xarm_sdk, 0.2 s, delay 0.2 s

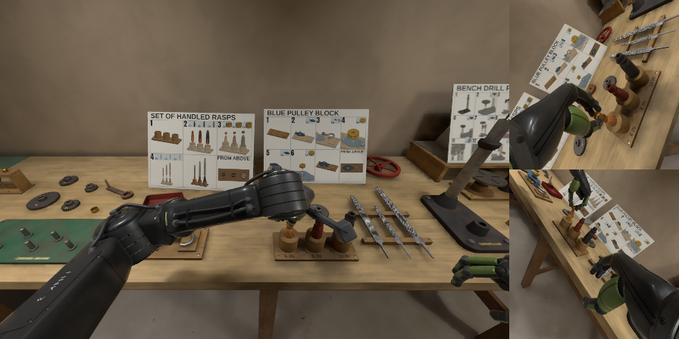R 270 -420 116, 22 12 -97, 84 48 25, 48, tips 15 16 124, 24 78 125, 6 79 125, -10 41 65, -21 39 60. L 446 -107 136, 20 7 -98, -81 57 -12, 10, tips 15 -33 124, 24 -59 125, 6 -57 125, -10 -43 56, -22 -42 51. Base. Camera 109 -4 518, 82 -1 -57, -2 -100 0
right.set_servo_cartesian([270.1, -420.3, 116.5, 165.5, 0.0, 119.9])
right.set_gripper_position(422)
right.move_thumb(15.2, 15.8, 124.2)
right.move_index(23.6, 78.4, 125.3)
right.move_middle(6.2, 78.6, 125.4)
right.move_ring(-9.7, 40.7, 65.4)
right.move_little(-21.5, 39.2, 59.8)
left.set_servo_cartesian([446.0, -106.5, 136.0, -172.9, 9.9, -123.8])
left.set_gripper_position(89)
left.move_thumb(15.3, -33.2, 124.2)
left.move_index(23.9, -59.0, 125.4)
left.move_middle(5.6, -57.4, 125.4)
left.move_ring(-10.1, -43.1, 55.9)
left.move_little(-22.2, -42.2, 50.9)
base.move(0.0, 0.0, 0.0)

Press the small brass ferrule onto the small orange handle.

right.set_servo_cartesian([270.3, -420.4, 116.3, 165.6, 0.0, 119.9])
right.set_gripper_position(424)
right.move_thumb(15.3, 15.6, 124.2)
right.move_ring(-9.8, 40.8, 65.2)
right.move_little(-20.8, 39.0, 59.3)
left.set_servo_cartesian([447.6, -106.1, 133.0, -172.8, 10.0, -123.8])
left.set_gripper_position(0)
left.move_thumb(16.3, -45.3, 121.2)
left.move_index(22.7, -52.9, 123.4)
left.move_middle(5.5, -51.6, 122.6)
left.move_ring(-10.2, -43.2, 55.8)
left.move_little(-21.9, -42.2, 50.9)
base.move(-0.1, -0.1, 0.0)
